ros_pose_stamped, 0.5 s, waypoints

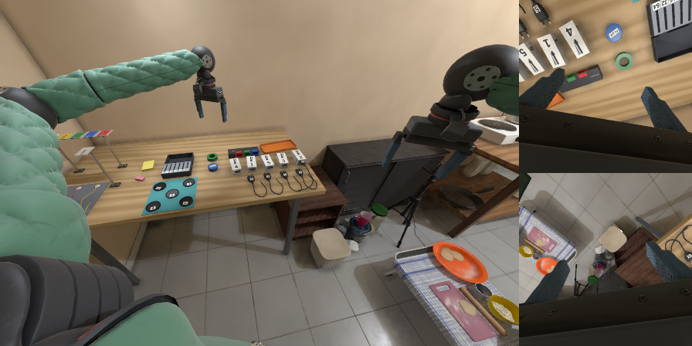R 612 -191 278, 0 0 -100, 0 100 0, 110. L 743 509 257, 0 0 -100, 0 100 0, 110. Camera 140 35 547, 71 30 -64, 39 -92 0
right_pose: {position: {x: 0.6120, y: -0.1909, z: 0.2776}, orientation: {x: 0.000, y: -1.000, z: 0.001, w: 0.001}}
right_gripper: {position: 0.1100}
left_pose: {position: {x: 0.7428, y: 0.5087, z: 0.2567}, orientation: {x: 0.000, y: -1.000, z: 0.000, w: 0.000}}
left_gripper: {position: 0.1100}

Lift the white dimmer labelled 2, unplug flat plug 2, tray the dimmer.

right_pose: {position: {x: 0.6312, y: -0.1720, z: 0.2726}, orientation: {x: 0.020, y: -1.000, z: -0.006, w: -0.018}}
right_gripper: {position: 0.0579}
left_pose: {position: {x: 0.7617, y: 0.4895, z: 0.2467}, orientation: {x: -0.068, y: -0.997, z: 0.020, w: -0.007}}
left_gripper: {position: 0.0614}
